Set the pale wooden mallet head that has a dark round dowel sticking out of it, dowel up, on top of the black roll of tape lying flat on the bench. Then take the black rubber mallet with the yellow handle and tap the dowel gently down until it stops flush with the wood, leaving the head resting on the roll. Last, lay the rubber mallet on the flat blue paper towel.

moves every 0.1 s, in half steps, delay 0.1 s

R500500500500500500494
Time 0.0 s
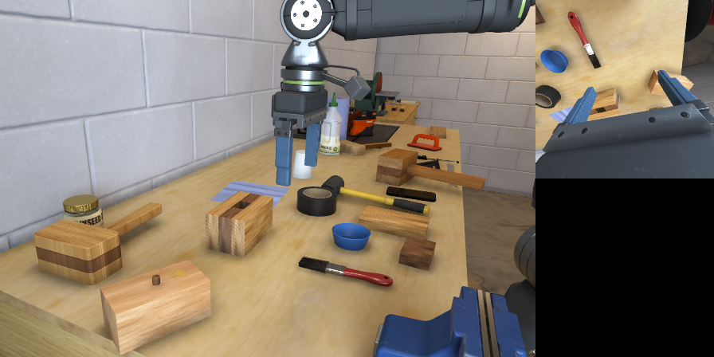C517 R514544392500600500457500410110

R488506496498508499500
R469514491498520499500
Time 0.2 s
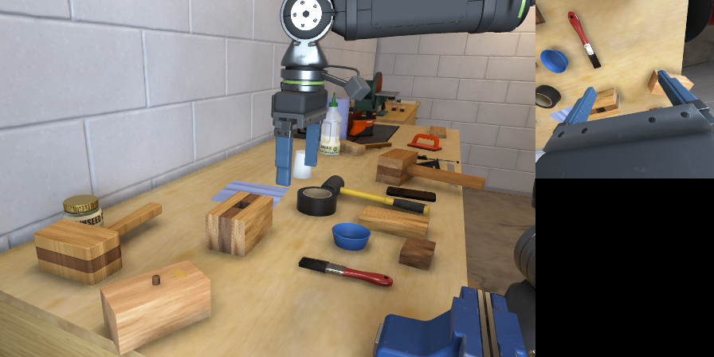C517 R514544392500600500457500410110

R456518489497530501500
R459518489496536500500
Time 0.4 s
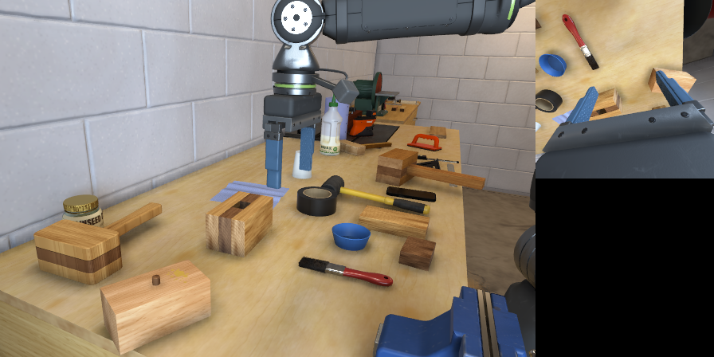C517 R510546391500600499449500414104

R465516489496536500500
R467514490496536500500
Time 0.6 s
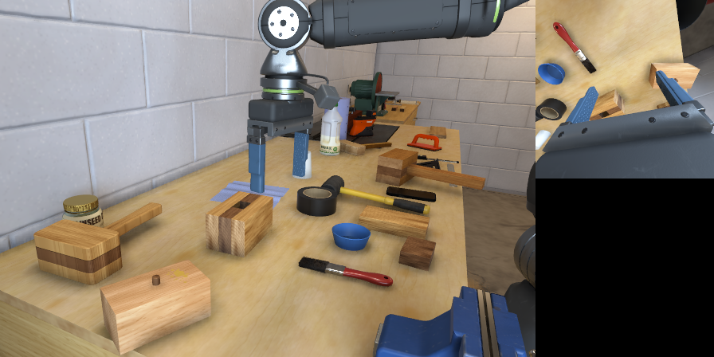C517 R506548390500600497437498422104

R468514493496538500500
R468514493496538500500
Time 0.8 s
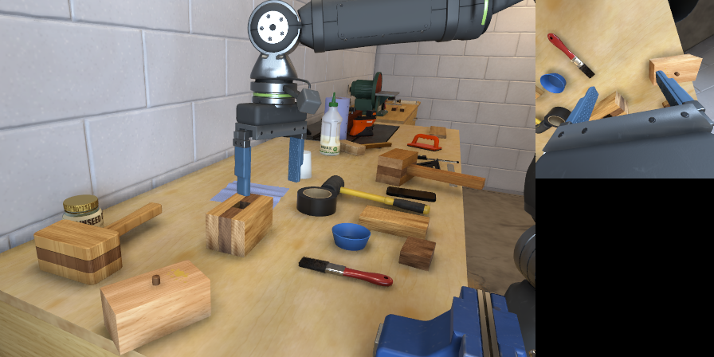C517 R502549389500600496427497431104

R467514490496536500500
R467514490496536500500
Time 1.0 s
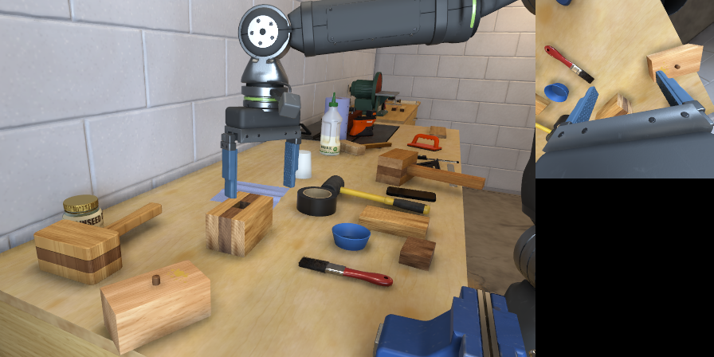C517 R499551388499600494418496443104

R466514492496536500500
R468514493496536500500
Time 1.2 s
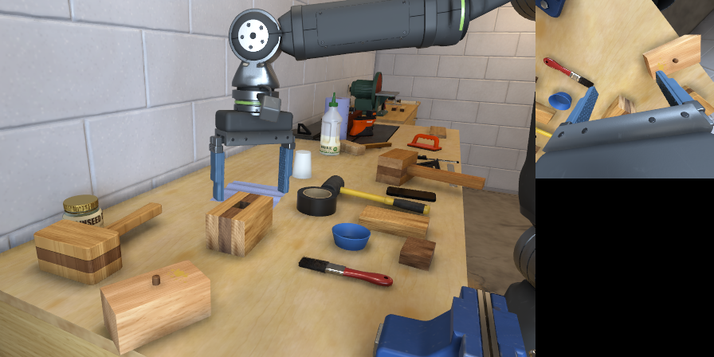C517 R495552387499600493411496454104

R466514492495536502500
R469514491496536500500
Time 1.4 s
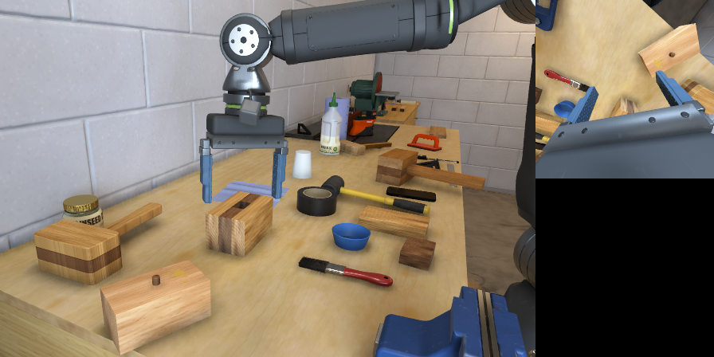C517 R492554386498600491406495467104

R469514491494536499500
R467516490496536500500
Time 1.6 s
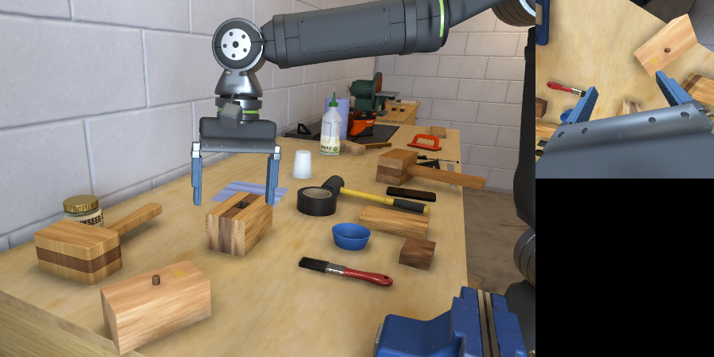C517 R488555385497599490402495480104

R468516493496538500500
R467516490496538500500
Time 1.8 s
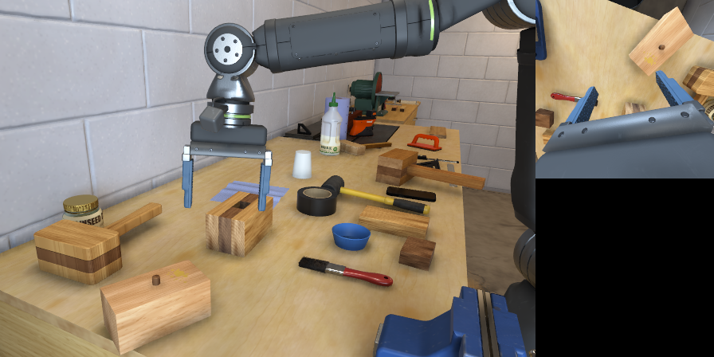C517 R485557384495599489400495494104

R469516491496536500500
R469518491496536500500
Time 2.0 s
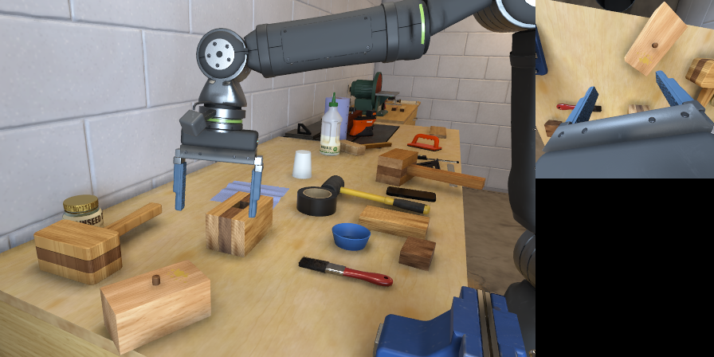C517 R481559383494599488400495508104

R468518493496536500500
R469518491496536500500
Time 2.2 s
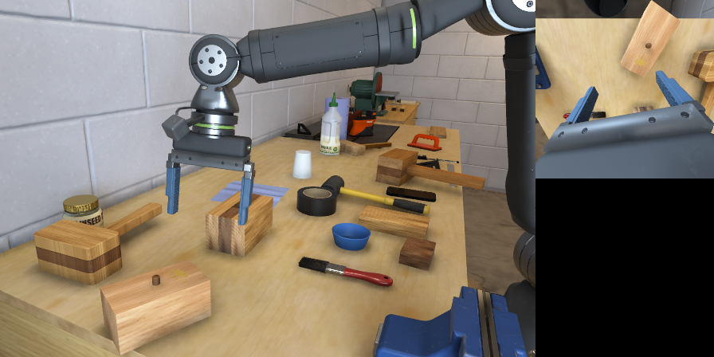C517 R478561383492599487402495522104

R470522492496538500500
R472520493496536500500
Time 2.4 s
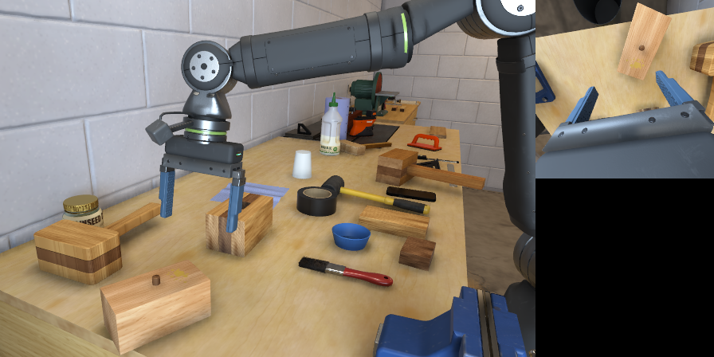C517 R474563382491599487406496535104

R470522492496536500500
R472522493496536500500
